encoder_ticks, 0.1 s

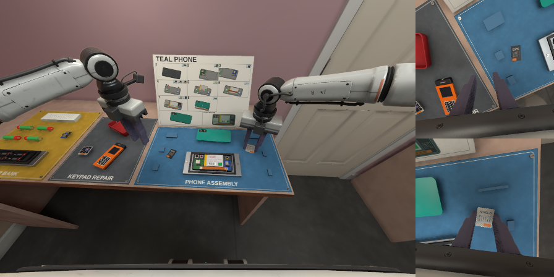R joints 103 31 -120 87 -77 67 -110, 514 -181 12, 1 0 -100, -33 -95 0, 35. L joints 86 48 -81 95 88 -96 25, 492 251 89, 0 0 -100, -38 -93 0, 36. Torso joints 348. Base. Head 0 48. Camera 148 0 472, 67 0 -74, 0 -100 0
3220,2397,678,3037,1173,2813,793,35,3026,2589,1124,3126,3048,957,2328,36,348,0,0,2048,2049,2594

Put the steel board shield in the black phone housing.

3220,2397,678,3037,1174,2814,792,31,3026,2588,1124,3126,3048,957,2328,36,348,0,0,2048,2049,2594
